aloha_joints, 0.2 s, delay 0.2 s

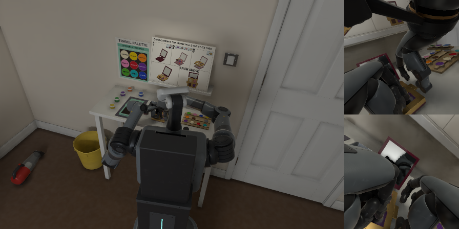R joints 80 22 -68 79 -139 92 -90, 588 80 21, 6 -1 -100, 94 -35 6, 15, tips 17 25 108, 26 68 109, 6 44 75, -13 40 66. L joints 13 24 -4 115 58 -69 -1, 579 132 22, 6 -50 -86, -83 45 -32, 0, tips 23 -43 81, 23 -47 124, 6 -44 75, -13 -40 67. Torso joints 480. Base. Camera -677 -51 1021, 79 7 -61, 13 -99 6
[0.229, 0.422, -0.078, 2.001, 1.019, -1.197, -0.011, 0.00, 0.023, -0.043, 0.081, 0.023, -0.047, 0.124, 0.006, -0.044, 0.075, -0.013, -0.040, 0.067, 1.398, 0.386, -1.193, 1.381, -2.423, 1.601, -1.568, 0.16, 0.017, 0.025, 0.108, 0.026, 0.068, 0.109, 0.006, 0.044, 0.075, -0.013, 0.040, 0.066, 0.480, 0.000, 0.000, 0.000]

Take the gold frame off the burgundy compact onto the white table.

[0.228, 0.422, -0.080, 1.997, 1.018, -1.198, -0.012, 0.00, 0.023, -0.044, 0.081, 0.023, -0.047, 0.123, 0.006, -0.044, 0.075, -0.013, -0.040, 0.067, 1.386, 0.383, -1.206, 1.376, -2.432, 1.585, -1.561, 0.18, 0.017, 0.023, 0.108, 0.026, 0.070, 0.109, 0.006, 0.044, 0.075, -0.013, 0.041, 0.067, 0.480, 0.000, 0.000, 0.000]
